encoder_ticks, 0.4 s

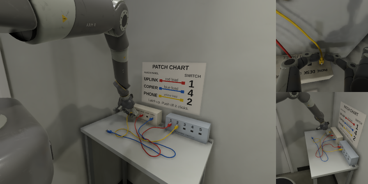R joints -17 68 18 75 -63 21 -25, 750 358 45, 43 19 -89, -7 98 17, 11, tips 0 -19 158, 30 125 157, 0 16 160, -30 125 157. Torso joints 912. Camera 126 -241 421, 75 62 -23, 64 -77 1
1859,2817,2258,2899,1332,2284,1762,11,0,-19,158,30,125,157,0,16,160,-30,125,157,912

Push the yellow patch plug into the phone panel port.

1863,2824,2267,2888,1334,2291,1745,1,0,-16,156,30,123,159,0,11,158,-30,123,159,912
